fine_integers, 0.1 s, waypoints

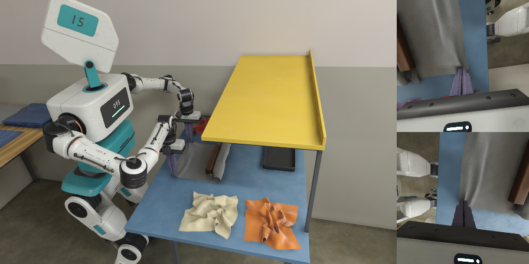R 343 21 25, 0 1 -100, 100 0 0, 1. L 342 282 24, -1 0 -100, -100 1 1, 1. Base. Camera 793 -906 841, -27 81 -52, 96 27 -9
34334,2059,2463,-22199,-22113,-128,134,34180,28244,2383,22130,-22242,-53,113,0,0,0

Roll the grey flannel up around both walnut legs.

35217,2407,3946,-22246,-22104,-137,0,35157,28243,3813,22250,-22227,11,0,-1,6,4
